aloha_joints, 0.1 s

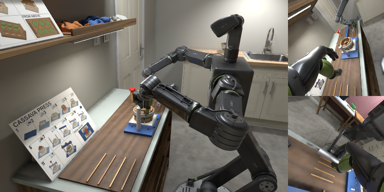R joints 95 40 -117 84 122 -96 -139, 402 -255 78, -2 -1 -100, -100 5 2, 19, tips 16 30 124, 23 63 125, 7 63 125, -10 40 60, -21 40 54. L joints 108 89 -95 120 122 -58 -36, 381 275 263, 12 -18 -98, -47 86 -21, 39, tips 15 -20 124, 23 -75 125, 6 -74 125, -10 -40 66, -21 -39 60. Torso joints 432. Base. Camera 161 1078 699, 25 -88 -40, -96 -27 0
[1.882, 1.558, -1.663, 2.087, 2.136, -1.016, -0.624, 0.41, 0.015, -0.020, 0.124, 0.023, -0.075, 0.125, 0.006, -0.074, 0.125, -0.010, -0.040, 0.066, -0.021, -0.039, 0.060, 1.658, 0.702, -2.036, 1.472, 2.128, -1.672, -2.431, 0.19, 0.016, 0.030, 0.124, 0.023, 0.063, 0.125, 0.007, 0.063, 0.125, -0.010, 0.040, 0.060, -0.021, 0.040, 0.054, 0.432, 0.000, 0.000, 0.000]

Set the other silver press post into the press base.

[1.928, 1.437, -1.628, 2.139, 2.119, -1.042, -0.499, 0.41, 0.015, -0.020, 0.124, 0.023, -0.075, 0.125, 0.006, -0.074, 0.125, -0.010, -0.040, 0.066, -0.021, -0.039, 0.059, 1.758, 0.699, -2.030, 1.492, 2.255, -1.728, -2.272, 0.04, 0.019, 0.063, 0.109, 0.021, 0.045, 0.119, 0.005, 0.046, 0.117, -0.010, 0.040, 0.058, -0.021, 0.041, 0.052, 0.432, 0.000, 0.000, 0.000]
